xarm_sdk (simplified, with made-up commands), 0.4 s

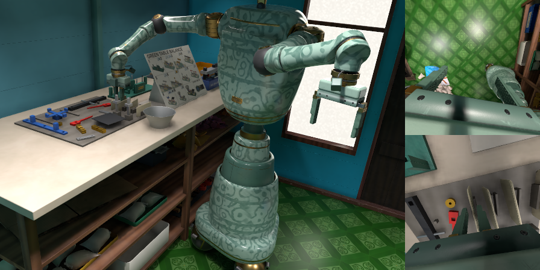R 415 -524 48, -2 -1 -100, -32 95 -1, 21. L 410 554 269, 0 0 -100, 0 -100 0, 110. Base. Camera 1317 938 603, -66 -64 -39, -72 69 7
right.set_servo_cartesian([414.6, -524.1, 48.2, -179.6, -1.1, -161.4])
right.set_gripper_position(159)
left.set_servo_cartesian([410.4, 554.4, 269.4, -180.0, 0.1, 0.0])
left.set_gripper_position(850)
base.move(0.0, 0.0, 0.0)

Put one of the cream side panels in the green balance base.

right.set_servo_cartesian([414.8, -524.2, 48.5, -179.6, -1.1, -161.8])
right.set_gripper_position(0)
base.move(0.1, 0.0, 0.0)
